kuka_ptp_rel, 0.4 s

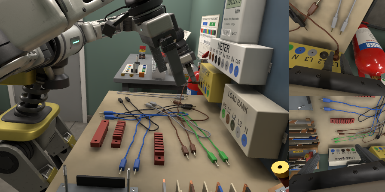R joints 114 77 -80 124 98 -95 39, 387 -294 231, 41 7 -91, -18 98 0, 110. L joints 109 42 -113 92 83 -60 49, 581 205 97, 47 -4 -88, 8 100 0, 21. Torso joints 356. Base. Camera 306 -764 334, 5 95 -32, 100 -4 4

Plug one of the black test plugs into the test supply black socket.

R: PTP_REL {A1 -0.07, A2 0.05, A3 -0.04, A4 -0.10, A5 -0.03, A6 0.07, A7 -0.14}
L: PTP_REL {A1 2.99, A2 -3.24, A3 0.35, A4 8.33, A5 -5.63, A6 -4.07, A7 17.34}
